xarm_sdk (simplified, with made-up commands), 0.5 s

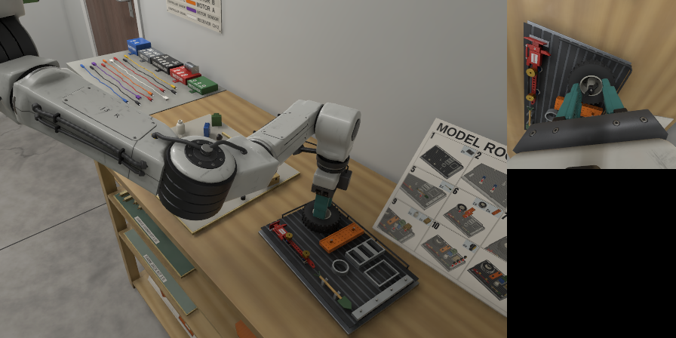R 823 -320 71, 0 0 -100, 92 38 0, 40. Base. Camera 270 -661 649, 55 58 -60, 74 -67 3
arm.set_servo_cartesian([823.3, -320.4, 70.6, -179.8, 0.2, 112.4])
arm.set_gripper_position(358)
base.move(0.0, 0.0, 0.0)

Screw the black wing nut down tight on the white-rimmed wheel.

arm.set_servo_cartesian([823.4, -320.7, 71.8, -180.0, 0.0, 173.7])
base.move(0.0, -0.1, 0.0)
